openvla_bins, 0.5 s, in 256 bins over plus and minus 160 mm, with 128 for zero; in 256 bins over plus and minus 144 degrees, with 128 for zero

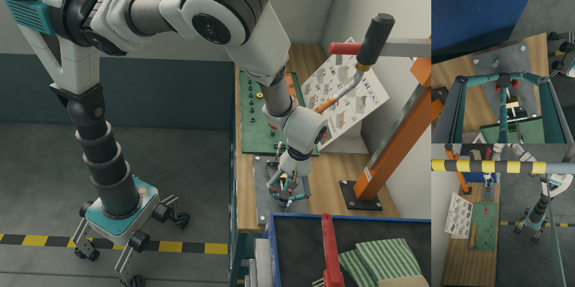R 213 160 869, 1 68 74, -68 -54 50, 28, tips 0 -17 199, 18 12 199, -19 12 199. Base. Camera 1583, 2 -69 -72

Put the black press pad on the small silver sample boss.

128 129 129 128 128 128 19 128 127 129 128 128 128 129 129 128 128 128 128
